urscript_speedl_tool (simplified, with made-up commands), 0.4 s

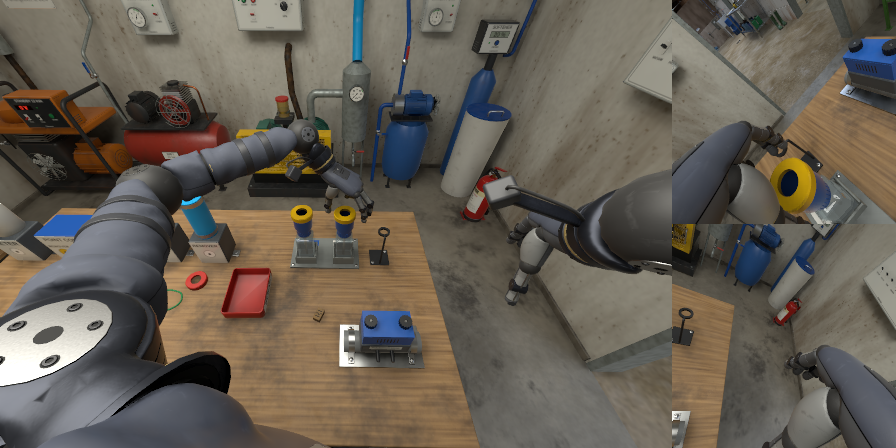R 271 321 222, 0 100 0, 47 0 88, 96, tips 15 -12 123, 21 106 124, 4 106 125, -13 107 122, -28 104 102. L 28 467 489, 4 100 0, -95 4 31, 85, tips 15 4 124, 24 -97 126, 6 -96 125, -10 -40 62, -21 -39 56. Base. Camera 668, 0 72 69, 100 0 0

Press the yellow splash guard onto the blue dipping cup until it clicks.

right: speedl(in_tool([0.000, 0.000, 0.000, 0.00, 0.00, 0.00]), a=5)
right: rq_move(0)
right: set_thumb([0.000, 0.000, 0.000])
right: set_index([0.000, 0.000, 0.000])
right: set_middle([0.000, 0.000, 0.000])
right: set_ring([0.000, 0.000, 0.000])
right: set_little([0.000, 0.000, 0.000])
left: speedl(in_tool([-0.001, 0.000, -0.013, 0.00, 0.00, 0.00]), a=5)
left: rq_move(30)
left: set_thumb([0.000, -0.004, 0.000])
left: set_index([0.000, 0.000, 0.000])
left: set_middle([0.000, 0.000, 0.000])
left: set_ring([0.000, 0.000, 0.004])
left: set_little([0.002, 0.000, 0.004])
set_base([0.000, 0.000, 0.000])
